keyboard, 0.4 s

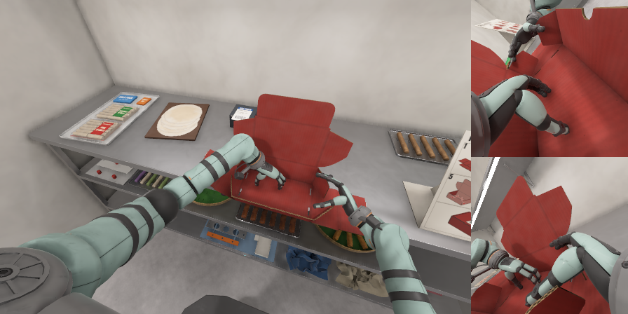R 245 495 358, -93 11 35, 33 -17 93, 81, tips 10 -18 100, 18 89 104, 2 94 102. L 109 567 427, 2 100 6, -99 1 16, 68, tips 12 2 104, 17 -79 105, 3 -79 105. Base. Head 19 41. Camera 1441, -1 70 71, 100 2 0

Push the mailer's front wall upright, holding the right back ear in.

R> d1 r2 w1 k2 j1 L> x2
